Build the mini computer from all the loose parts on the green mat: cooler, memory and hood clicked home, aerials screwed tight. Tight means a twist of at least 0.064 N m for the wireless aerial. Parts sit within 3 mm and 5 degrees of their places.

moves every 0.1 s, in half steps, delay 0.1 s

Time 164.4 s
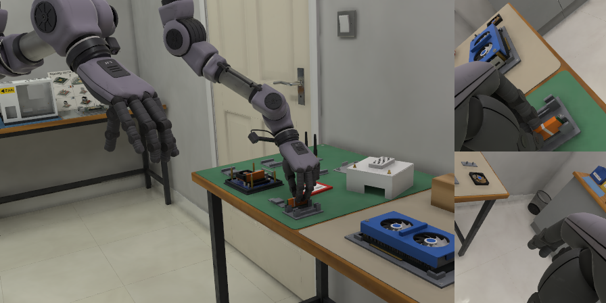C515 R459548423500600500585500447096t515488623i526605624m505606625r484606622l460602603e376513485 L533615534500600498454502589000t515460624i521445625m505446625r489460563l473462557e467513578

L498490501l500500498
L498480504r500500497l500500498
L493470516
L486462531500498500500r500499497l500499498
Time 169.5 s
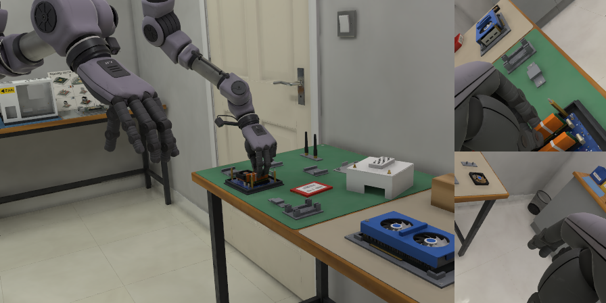C515 R459548423500600500585500447096t515488623i526605624m505606625r484606622l460602603e376513485 L512612581503600499454502589000t515459623i521445625m505446625r488457556l472460551e447506619

hold
L496510509
L494512510
hold
L494514510
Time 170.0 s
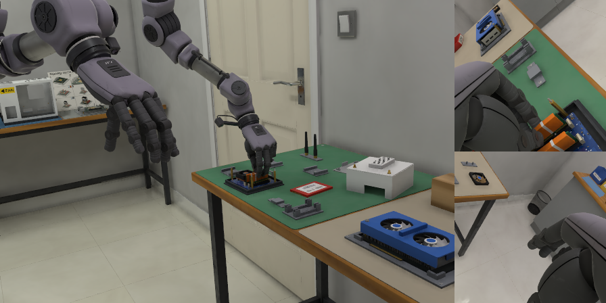C515 R459548423500600500585500447096t515488623i526605624m505606625r484606622l460602603e376513485 L512612581503600499454502589000t515459623i521445625m505446625r488457556l472460551e447506619

hold
Lt507459474i498523488
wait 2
L494514510
L494516510
L493518511
L493520511
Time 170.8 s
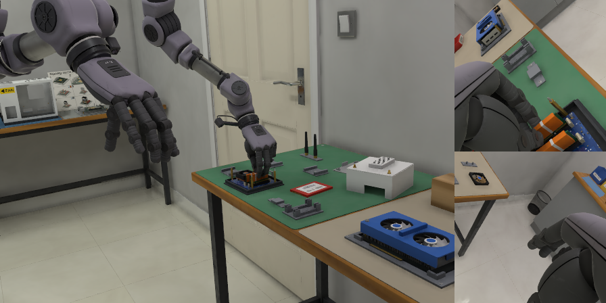C515 R460548423500600500585500447096t515488623i526605624m505606625r484606622l460602603e376513485 L512612581503600499454502589000t515459623i521444625m505446625r488457556l472460551e447506619

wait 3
L493520511
L491522512
hold
L492522514
hold
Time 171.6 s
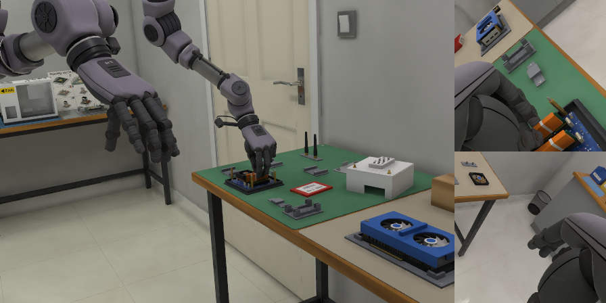C515 R460548423500600500585500447096t515488623i526605624m505606625r484606622l460602603e376513485 L512612581503600499454503589000t515458623i521444625m505446625r488457556l472460551e447506619

L491522512
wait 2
L491524512
L490524515
L490526515
L490526515
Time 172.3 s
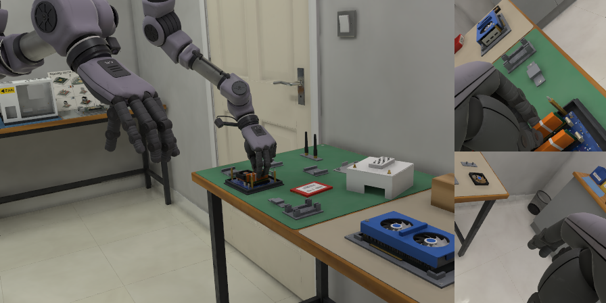C515 R460548423500600500585500447096t515488623i526605624m505606625r484606622l460602603e376513485 L512612581503600499454503589000t515458623i521444625m505446625r488457556l472460551e447506619

hold
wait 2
L493520511
L495514507
L498508504
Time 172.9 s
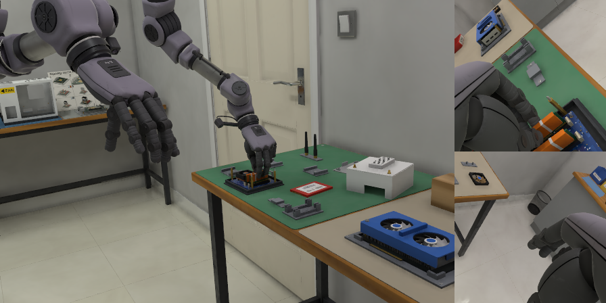C515 R460548423500600500585500447096t515488623i526605624m505606625r484606622l460602603e376513485 L512612581503600499454502589000t515458623i521444625m505445625r488457556l472460551e447506619

L498504501
L499502503501504502500
L499504503500508500500
L499504503500508500500
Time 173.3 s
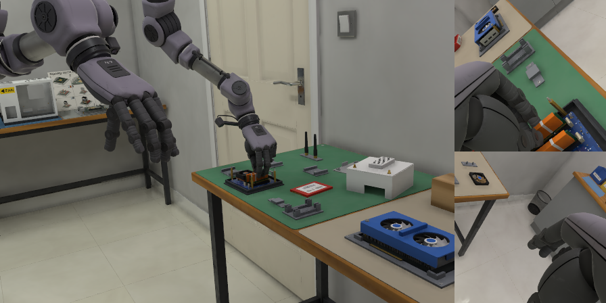C515 R459548423500600500585500447096t515488623i526605624m505606625r484606622l460602603e376513485 L512612581503600499456502590000t515458623i521444625m505446625r488457556l472460551e447506619

hold
hold
L499500503
L498494501
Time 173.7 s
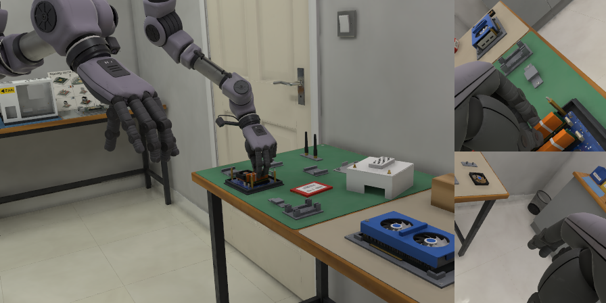C515 R459548423500600500585500447096t515488623i526605624m505606625r484606622l460602603e376513485 L512612581503600499458502591000t515458623i521444625m505446625r488457556l472460551e448506619

L500492500
L500490500
hold
hold
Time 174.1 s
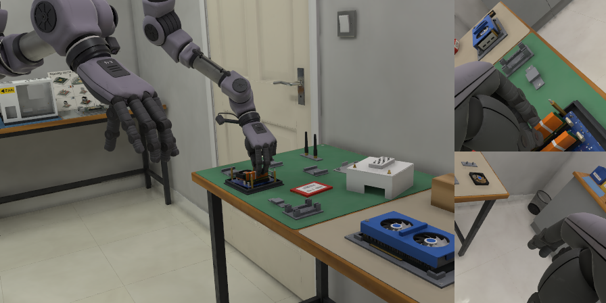C515 R459548423500600500585500447096t515488623i526605624m505606625r484606622l460602603e376513485 L512611581503600499458502591000t515458623i521444625m505446625r488457556l472460551e447506620

hold
L500500500497500499500
L501500502495502498500
L499502503492502498500
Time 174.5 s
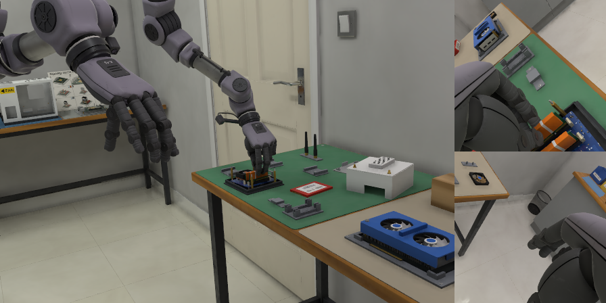C515 R459548423500600500585500447096t515488623i526605624m505606625r484606622l460602603e376513485 L511610581503600498458503591000t515458623i521444625m505446625r488457556l472460551e447506620

L499502503491502496500
L500500504491502496500
L502500503494502497500
hold
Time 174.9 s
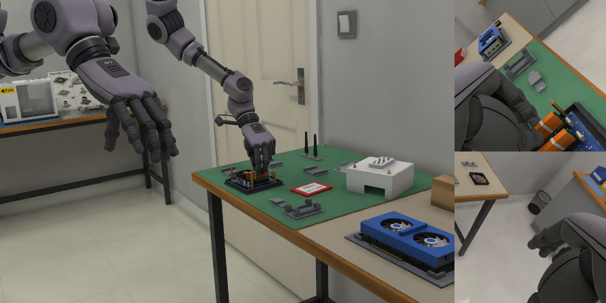C515 R459548423500600500585500447096t515488623i526605624m505606625r484606622l460602603e376513485 L511611581505600492460509591000t515458623i521444625m505446625r488457556l472460551e449505623

hold
hold
L500500500497502499500
L500500500497504499500
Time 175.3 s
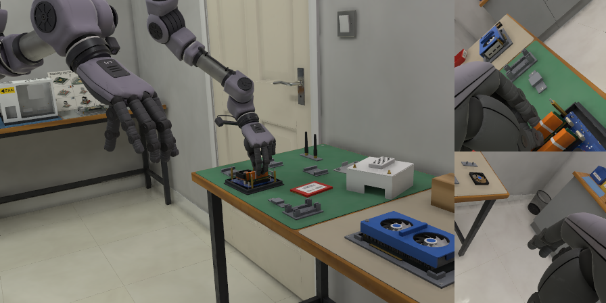C515 R459548423500600500585500447096t515488623i526605624m505606625r484606622l460602603e376513485 L512611581506599491460511591000t516458623i521444625m505446625r488457556l472460551e450504623

L500500500497506499500
L500500500497506499500
hold
L502500499
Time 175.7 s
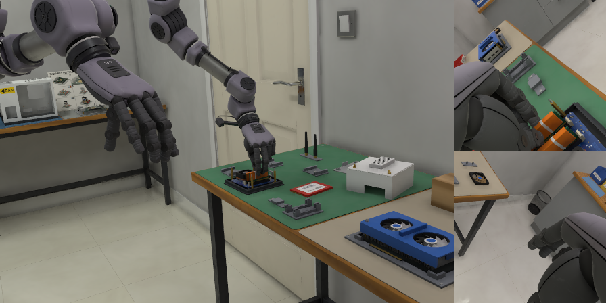C515 R459548424500600500585500447096t515488623i526605624m505606625r484606622l460602603e376513485 L512611581506599489463513592000t516458623i521444625m505446625r488457556l472460551e452504623

hold
hold
L500500500500502500500
L500500500497504499500
L502500499497506499500
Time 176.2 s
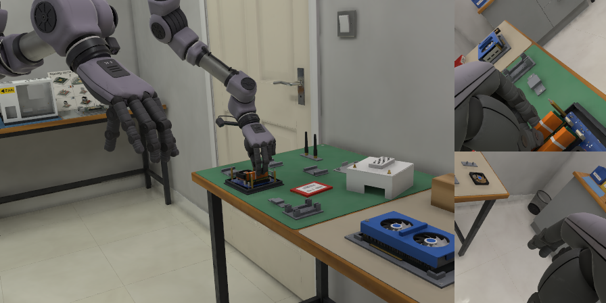C515 R459548424500600500585500447096t515488623i526605624m505606625r484606622l460602603e376513485 L512611581506599489464513592000t516458623i521444625m505446625r488457556l472460551e452504623

L502500499497506499500
L502500499
hold
hold
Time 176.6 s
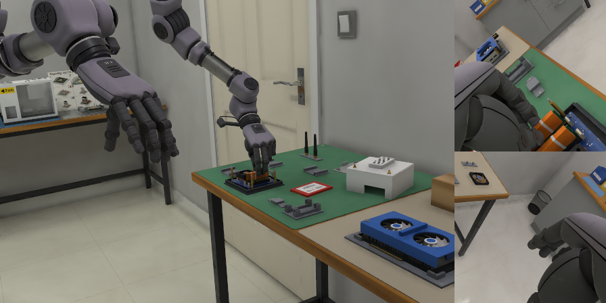C515 R459548424500600500585500447096t515488623i526605624m505606625r484606622l460602603e376513485 L512611581506599487467514593000t516458623i521443625m505447625r488457556l472460551e454504623

L500504500500502500500
L500506500499504498500
L502508499497506499500
L503508501
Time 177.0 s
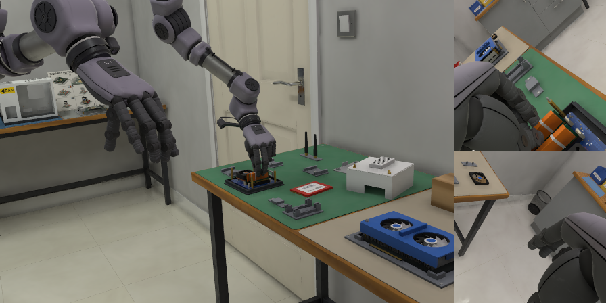C515 R459548423500600500585500447096t515488623i526605624m505606625r484606622l460602603e376513485 L512612581506599486468515594000t516458623i521443625m505447625r488457556l472460551e454505623

Lt505460475i498525488m500521487
L500506500500502500500
hold
hold
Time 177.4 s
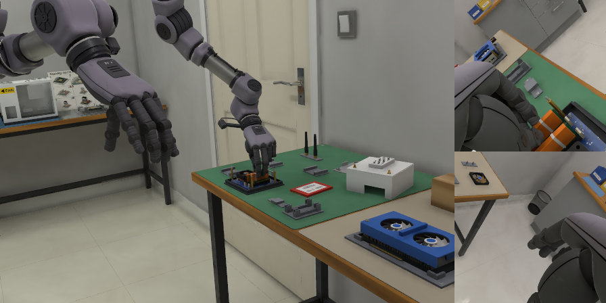C515 R459549424500600500585500447096t515488623i526605624m505606625r484606622l460602603e376513485 L512612581506599485470516594000t516458623i521443626m505447625r488457556l472460551e456505622

hold
L500502500
L500500500t502469483i498521491m500517490
L500500500t500489496i499507498m500506497
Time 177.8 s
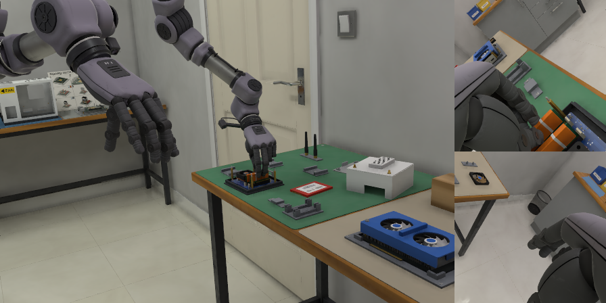C515 R459549424500600500585500447096t515488623i526605624m505606625r484606622l460602603e376513485 L512612581506599485471516594000t516458623i521442626m505446625r488457556l472460551e456505622

Lt500501500i500499500m500499500
hold
Li500499500
L500500500503496501500t500500499m500500499
L499500498504494502500t500503499i500498499m500498499
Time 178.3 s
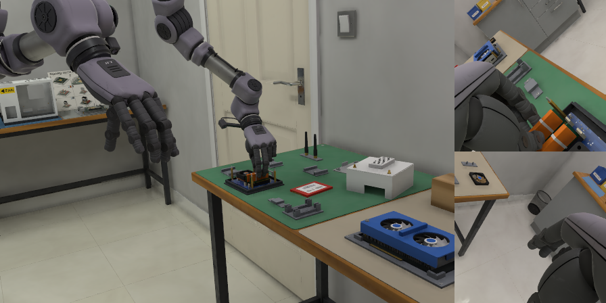C515 R459548423500600500585500447096t515488623i526605624m505606625r484606622l460602603e376513485 L512612581506599485471516594003t517460623i522440626m505444626r488457556l472460551e456505622

L498500497506490503500t500503500i500497499m500497499
L502500496507486505500t500503500
L500500496508486507500i500499500m500499500
L501500497510486506500i500501500
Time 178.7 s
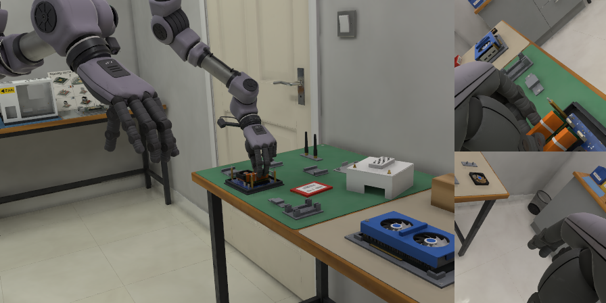C515 R459548423500600500585500447096t515488623i526605624m505606625r484606622l460602603e376513485 L512612581504599490463511592008t517462623i522437625m505441625r488457556l472460551e453505622

L500500496511484503500i500502500r500501502l500501501
L502498495509484504500t499501501m500499500r500501504l500501503
L502498495508488502500i500502500r500501505l500501504
L503498498505492502500t499502501r500501505l500501505
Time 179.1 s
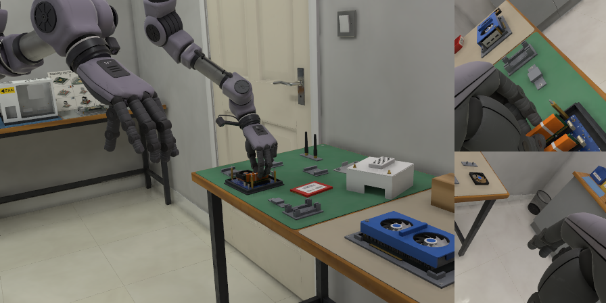C515 R459548423500600500585500447096t515488623i526605624m505606625r484606622l460602603e376513485 L512612580501600497453503588008t517463623i522439626m505441625r488458558l472461552e448506619

L500500500503496501500r500501505l500501504
Lr500501504l500501504
Lr500501503
hold
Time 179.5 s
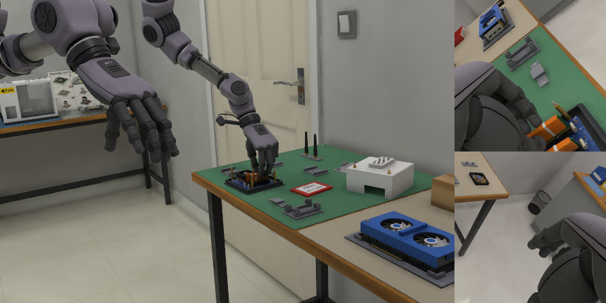C515 R459549424500600500585500447096t515488623i526605624m505606625r484606622l460602603e376513485 L512612580500600500450500586010t516465624i522440626m505440625r489459564l473462558e446507618

Lr500500501
L497502502500504500500
L495502503500506500500i500502500m500501501
L497500502t499497501i499506500m500504501
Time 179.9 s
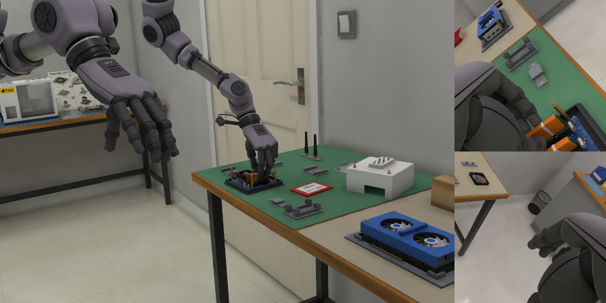C515 R459548423500600500585500447096t515488623i526605624m505606625r484606622l460602603e376513485 L512612580500600500451500587010t516465624i522440626m505440625r489460566l473462559e446507618

L497500502501502502500m500505500
Lt500497501i499506500m500506500
Lt500500499i500502500m500506500
Lt502485495i499509497m500506497r500500499
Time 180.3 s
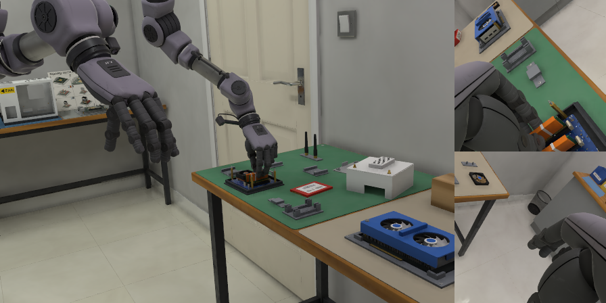C515 R459548423500600500585500447096t515488623i526605624m505606625r484606622l460602603e376513485 L511612580500600500452500588003t515463625i521445626m505445626r489460566l473462559e447507618

Lt504471486i499515493m500512492r500500497l500500498
Lt506460477i498521489m500516488
Lt506462478r500500497l500500497
Lt506463479i498522489m500518489r500500497
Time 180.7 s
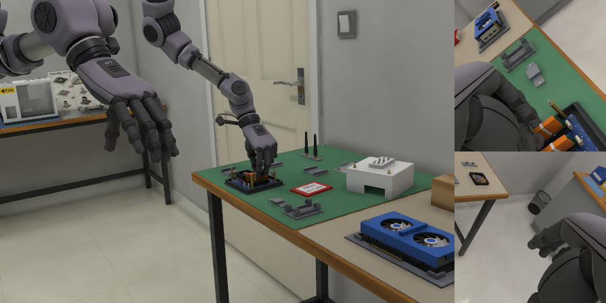C515 R459548423500600500585500447096t515488623i526605624m505606625r484606622l460602603e376513485 L511612580499600500452500588000t515460624i521445626m505446625r489460563l473462557e447507618

Ll500500498
Lr500500497l500500498
hold
Lr500499497l500499498
L500496500
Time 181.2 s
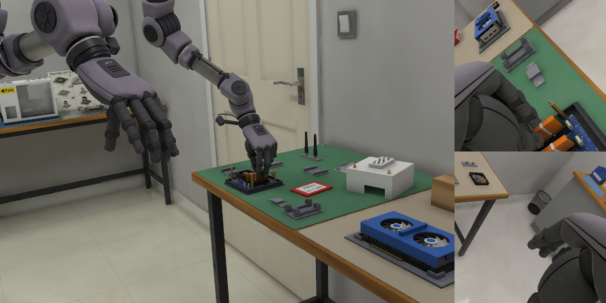C515 R459548423500600500585500447096t515488623i526605624m505606625r484606622l460602603e376513485 L511612580499600500452500588000t515460624i521445626m505446625r489460559l473462554e447507618

L500490500
L498488501r500499498l500499498
L498488501
hold
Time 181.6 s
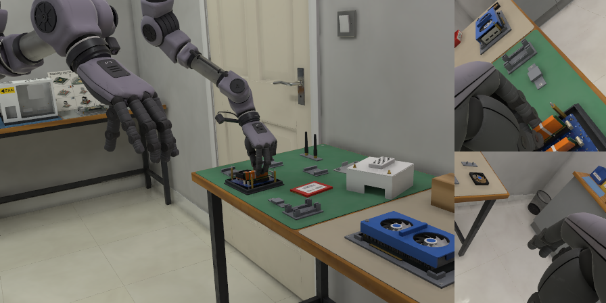C515 R459549424500600500585500447096t515488623i526605624m505606625r484606622l460602603e376513485 L511610580499600500452500588000t515460624i521445626m505446625r488458556l472461552e446506619

hold
hold
L500500500496502498500
L501500502493504495500
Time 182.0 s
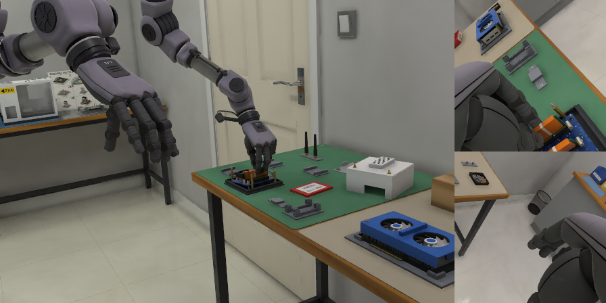C515 R459548423500600500585500447096t515488623i526605624m505606625r484606622l460602603e376513485 L511609580500600500453500588000t515460624i521445626m505446625r488458556l472460551e445506620

L501502502491504496500
L501502502491504496500
L503500501495502496500
hold
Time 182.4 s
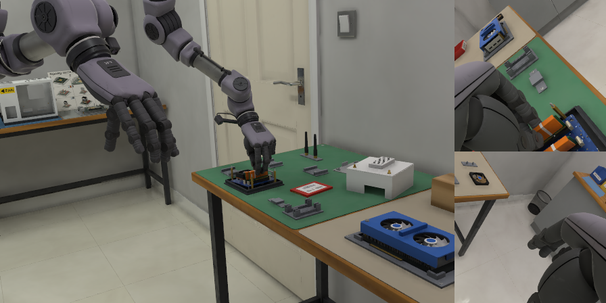C515 R459549424500600500585500447096t515488623i526605624m505606625r484606622l460602603e376513485 L511610580502600494455506589000t515460624i521445626m505446625r488458556l472460551e447505622

hold
hold
hold
L500500500497502499500
L500500500496502498500
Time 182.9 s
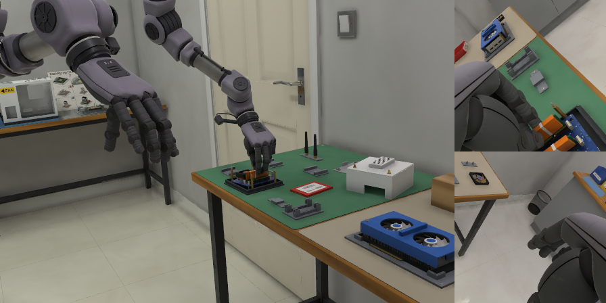C515 R459549423500600500585500447096t515488623i526605624m505606625r484606622l460602603e376513485 L511610580503600494455507589000t515460624i521445626m505446625r488458556l472460551e447505622

L503498501496502498500
L500498500496502498500
L502500499496502498500
L500500500
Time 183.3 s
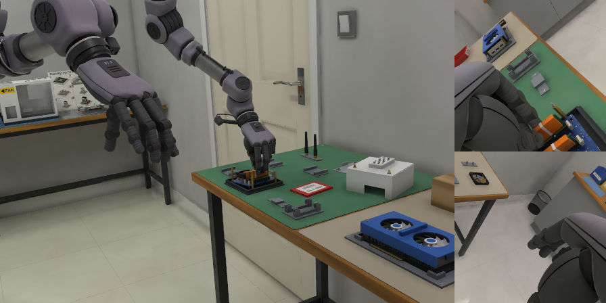C515 R459549424500600500585500447096t515488623i526605624m505606625r484606622l460602603e376513485 L511610580505599491457511590000t515460624i521445626m505447625r488458556l472460551e449504623

hold
hold
hold
L502502499
hold
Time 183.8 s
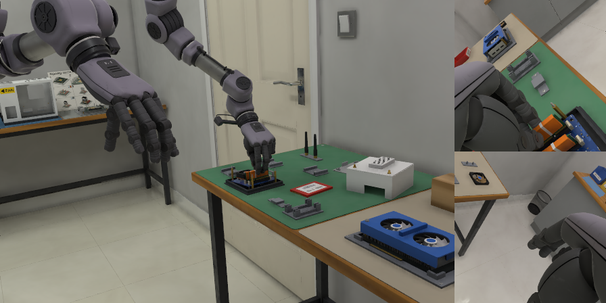C515 R459549424500600500585500447096t515488623i526605624m505606625r484606622l460602603e376513485 L511610581505599490457511590000t515460624i521445626m505447625r488458556l472460551e449504623

L500504500t505464480i498524488m500517490r500499500l500499499
L500506500
L501506497
L499506498
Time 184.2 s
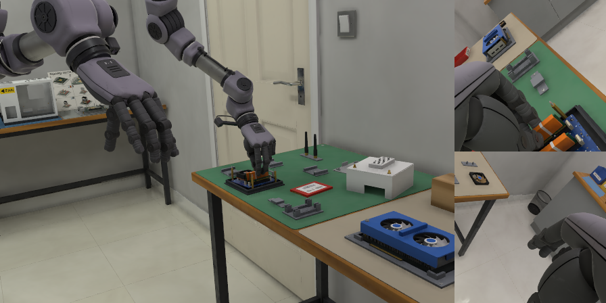C515 R459549423500600500585500447096t515488623i526605624m505606625r484606622l460602603e376513485 L512611580505599490457511590000t515460624i521445626m505447625r488457556l472460551e450505622

L500506500
hold
hold
hold
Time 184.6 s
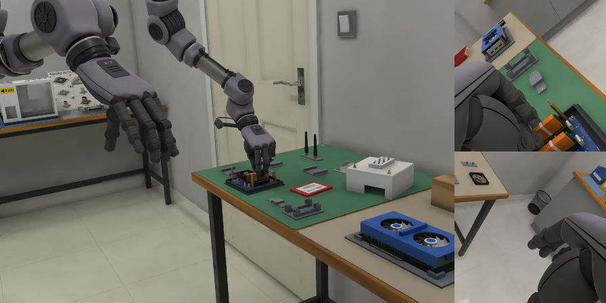C515 R459549423500600500585500447096t515488623i526605624m505606625r484606622l460602603e376513485 L511612580505599490457511590000t515460624i521445626m505447625r488457556l472459550e450505622

hold
L500500500501500497500
L499500498502502495500
L496498498502502492500
